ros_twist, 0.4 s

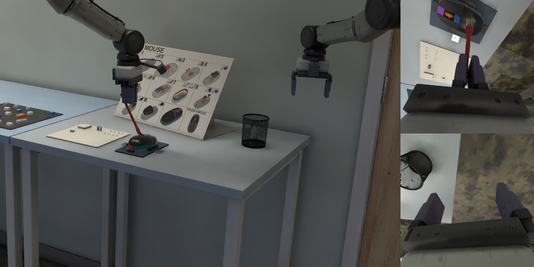R 54 -265 197, 0 0 -100, -43 -90 0, 94. L 177 289 158, -3 -4 -100, -81 58 0, 8. Base. Camera -1479 734 542, 89 -37 -27, -36 -93 6

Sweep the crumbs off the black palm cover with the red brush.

right_twist: {linear: {x: 0.000, y: 0.000, z: 0.000}, angular: {x: 0.00, y: 0.00, z: 0.00}}
right_gripper: {position: 0.094}
left_twist: {linear: {x: 0.004, y: 0.005, z: 0.000}, angular: {x: 0.00, y: 0.00, z: 0.00}}
left_gripper: {position: 0.000}
cmd_vel: {linear: {x: 0.000, y: 0.000}, angular: {z: 0.000}}
